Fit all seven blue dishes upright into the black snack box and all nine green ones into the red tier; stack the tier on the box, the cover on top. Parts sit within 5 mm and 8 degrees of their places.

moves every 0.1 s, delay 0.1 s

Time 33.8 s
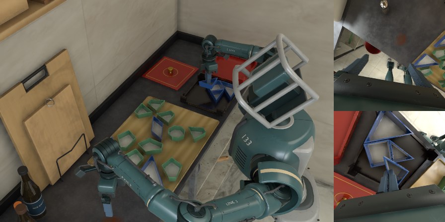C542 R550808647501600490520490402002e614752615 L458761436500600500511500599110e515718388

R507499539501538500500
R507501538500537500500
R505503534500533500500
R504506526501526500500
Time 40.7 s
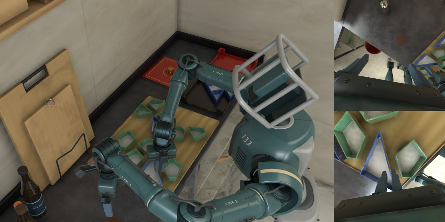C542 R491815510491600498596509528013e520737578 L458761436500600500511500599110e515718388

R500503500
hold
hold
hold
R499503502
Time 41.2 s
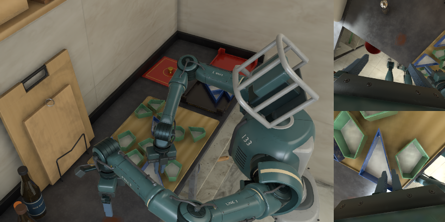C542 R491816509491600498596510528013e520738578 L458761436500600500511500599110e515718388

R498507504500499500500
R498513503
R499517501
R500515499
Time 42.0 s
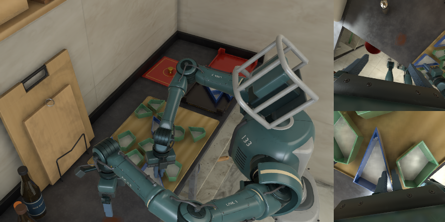C542 R490824511491600498595510529013e520741577 L458761436500600500511500599110e515718388

R500500500499500500487
hold
R500500500500500500500
hold
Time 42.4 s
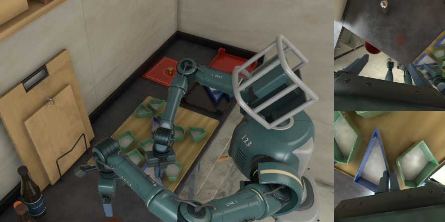C542 R490824510491600497595510529003e520742577 L458761436500600500511500599110e515718388

hold
hold
R500495500
R500488501
R500477502500499500500
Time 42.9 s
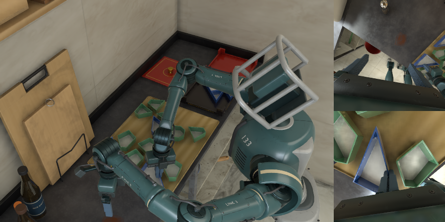C542 R490822510491600497595509529002e520740578 L458761436500600500511500599110e515718388

R501469506500497500500
R505468518500491501500
R509473532500485501500
R513484546500479500500e531491539
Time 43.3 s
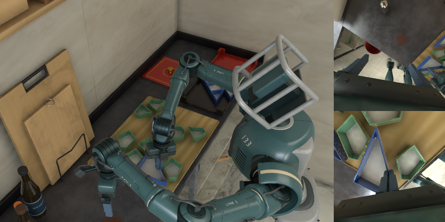C542 R491812514491600497593510535002e523735582 L458761436500600500511500599110e515718388

R515494553501475500500e538496543
R516499557501473500500e545502544
R516500557501473500500e547504538
R516500557501472500500
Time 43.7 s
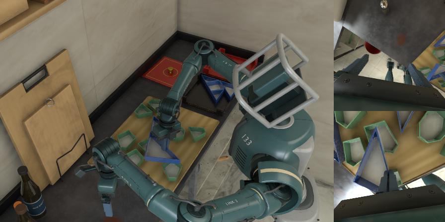C542 R498808536493600494575510565002e540734601 L458761436500600500511500599110e515718388

R517500558501472500500
R517499558501472500500
R516499557501472500500
R516500558500472500500
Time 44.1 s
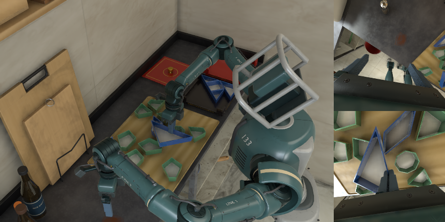C542 R506807564496600491538509592002e567738616 L458761436500600500511500599110e515718388

R517500558500472500500
R517499558501472500500
R517499558501472500500
R516499557501472500500
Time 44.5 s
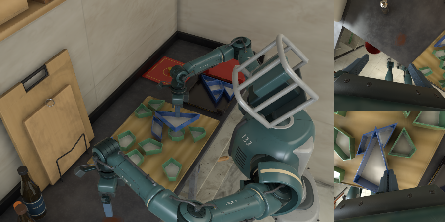C542 R513807589500600490498510600002e584743619 L458761436500600500511500599110e515718388

R516500558501472500500
R516499558501472500500
R517499558500472499500
R517499558500472499500
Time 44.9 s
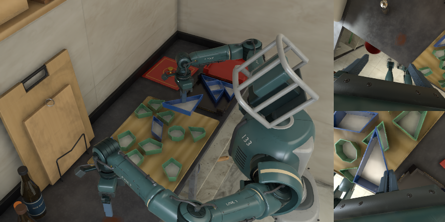C542 R520807614504600491458509590002e593745619 L458761436500600500511500599110e515718388

R516500558501472500500
R516499557501472500500
R515500555501473500500
R512503546501477500500
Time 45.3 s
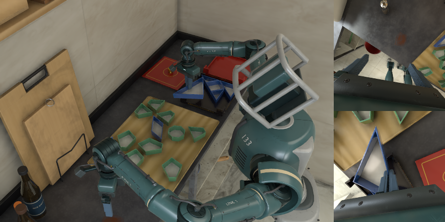C542 R527807636507600493429509569002e595745619 L458761436500600500511500599110e515718388

R509506535501483500500
R504508520501490499500
R501509509500495499500
R499506502500498500500
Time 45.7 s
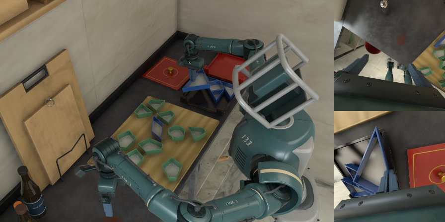C542 R531810652508600496413509549002e592745619 L458761436500600500511500599110e515718388

hold
R500500499
hold
R499500500
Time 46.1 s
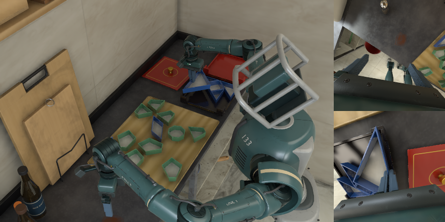C542 R531812652508600496413509548002e592745619 L458761436500600500511500599110e515718388

hold
hold
hold
R501504500
R502510501
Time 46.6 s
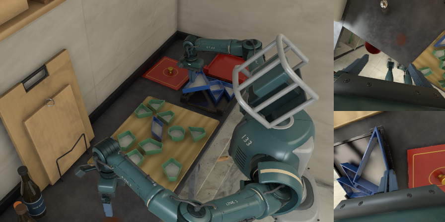C542 R531812652508600496413509548002e591745619 L458761436500600500511500599110e515718388

R502517501
R501521500
R500519500
R500513500
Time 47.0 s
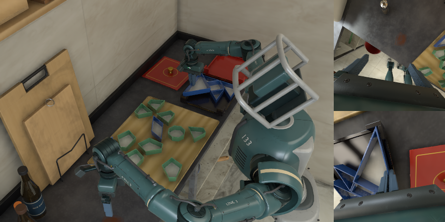C542 R531819652508600496413509548002e590745619 L458761436500600500511500599110e515718388

R500506500
hold
hold
R500500500
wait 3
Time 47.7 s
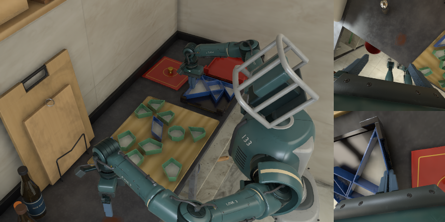C542 R531822652508600496413509548002e589745619 L458761436500600500511500599110e515718388

hold
hold
hold
hold
R500500500500500500511
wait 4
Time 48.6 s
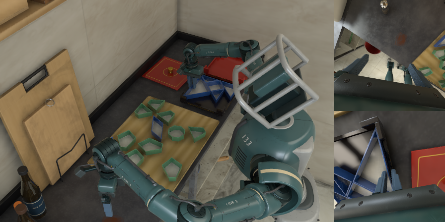C542 R531822652508600496413509548013e589745619 L458761436500600500511500599110e515718388

R500497500
R500493500
R498484498
R496475494500499500500
R488476484500497500500
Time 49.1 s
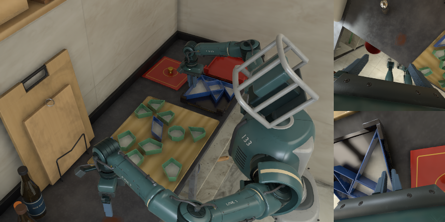C542 R531817652508600496413509548013e591745619 L458761436500600500511500599110e515718388

R478485472500494501500
R470494461500492502500
R465499454501491502500
R462500450501490502500
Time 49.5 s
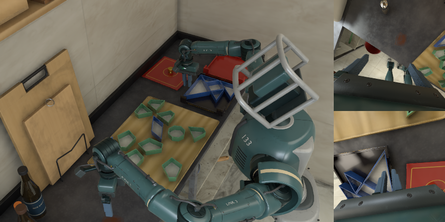C542 R523811641507600497409507541013e589744619 L458761436500600500511500599110e515718388

R463501450500490502500
R463501451500490502500
R462500451500490502500e467495495 Le500500500
R462500450500490502500
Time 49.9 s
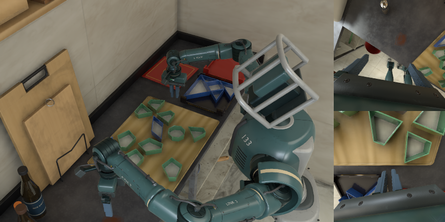C542 R505812617504600499403504525013e574744618 L458761436500600500511500599110e515718388

R462499450500491503500
R463500450500491503500
R463500450500490503500
R463501451499490502500
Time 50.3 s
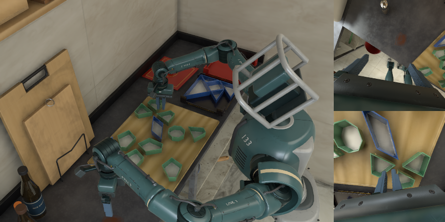C542 R488811595500600500401500511013e557743612 L458761436500600500511500599110e515718388

R463500450499490502500e459499478
R463500450500490503500e459496474
R462500450500490503500e460500471
R463500451500491503500e460504467
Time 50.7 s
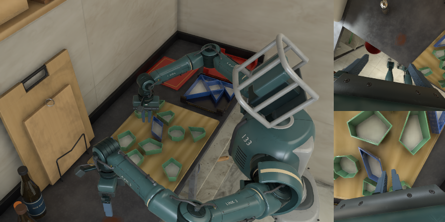C542 R472812573497600500400497496013e539743601 L458761436500600500511500599110e515718388

R463500451499491503500e463502464
R463500450499490503500
R463500450500490503500
R467502455500491502500
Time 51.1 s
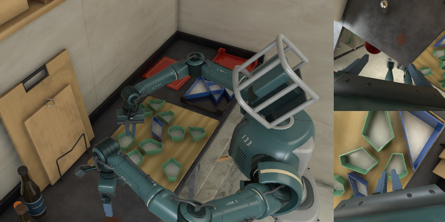C542 R456811552494600498402494481013e523744583 L458761436500600500511500599110e515718388

R472504462499493502500
R481508474499495502500
R490510487
R496508497
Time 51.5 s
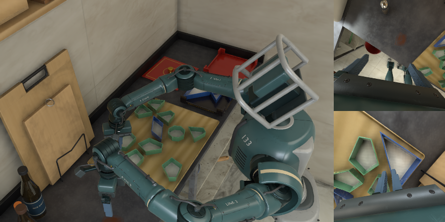C542 R445814537492600497404491472013e517747570 L458761436500600500511500599110e515718388

R499505500
hold
hold
hold
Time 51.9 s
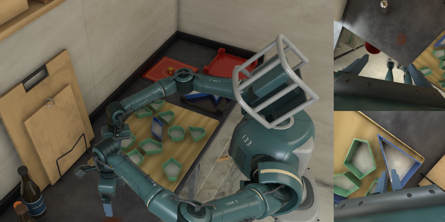C542 R445816537491600497404491472013e516748570 L458761436500600500511500599110e515718388

R500503502501499500500
R500507503
R501514502501500501500
R501518500
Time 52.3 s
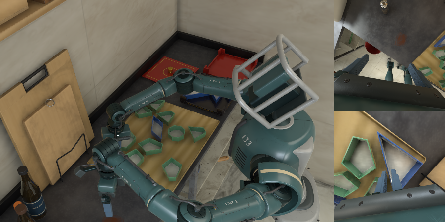C542 R445818538491600498405491471013e517749570 L458761436500600500511500599110e515718388

R500516500500500500500
R499510500
R500504500
hold
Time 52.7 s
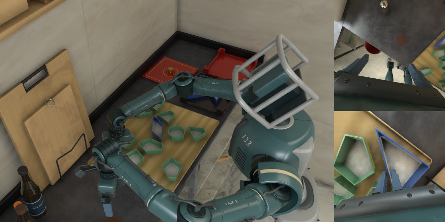C542 R445823538491600498405491472013e517752569 L458761436500600500511500599110e515718388

R500500500500500500487
R500500500
hold
hold
